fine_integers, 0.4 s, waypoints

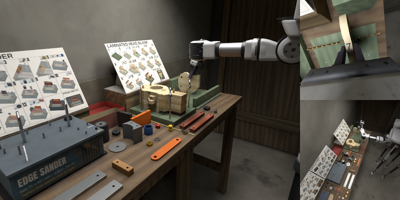R 826 -283 934, 34 3 -94, 5 -100 -2, 26. Base. Camera 110 920 1248, 64 -69 -33, -74 -67 -2
82563,-28340,93377,-30691,-702,-5385,2617,0,0,0

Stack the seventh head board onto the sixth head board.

82564,-28331,93446,-30701,-696,-5389,17,-1,3,1
